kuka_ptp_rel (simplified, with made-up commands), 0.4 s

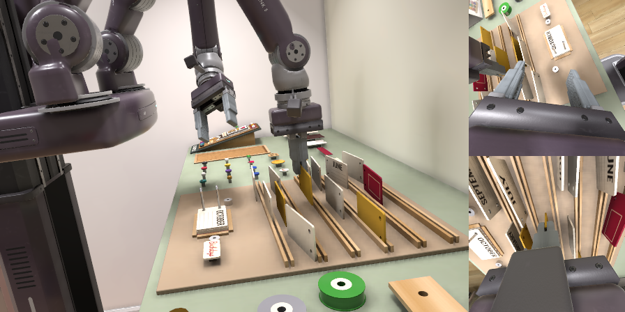R joints -8 25 47 81 0 26 -80, 442 -136 82, 1 0 -100, 100 -4 1, 2. L joints -17 28 17 136 107 46 -37, 290 -39 168, -2 -71 -70, -80 43 -41, 70. Torso joints 748. Base. Camera 275 -832 292, 5 97 -23, 99 -9 -12

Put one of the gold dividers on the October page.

R: PTP_REL {A1 0.51, A2 -7.37, A3 -3.01, A4 4.05, A5 2.46, A6 6.82, A7 0.63}
R: GRIP(0.4)
L: PTP_REL {A1 -0.12, A2 -1.62, A3 2.69, A4 -1.79, A5 -0.72, A6 -0.19, A7 -14.91}
